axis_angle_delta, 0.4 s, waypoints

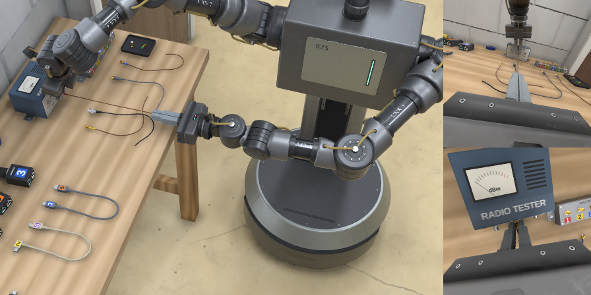R 416 -717 49, -20 -24 -95, -98 -1 21, 8. L 414 -438 47, 3 -100 -1, -100 -3 0, 0. Camera 1408 39 1358, -58 -17 -80, -29 96 0

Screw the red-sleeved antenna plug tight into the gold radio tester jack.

right position: -0.3 -0.1 0.0; rotation: 0.01 -1.00 0.00 29.4; gripper: 0.5
left position: -0.1 0.0 0.0; rotation: -0.44 -0.87 0.20 0.1; gripper: 0.3
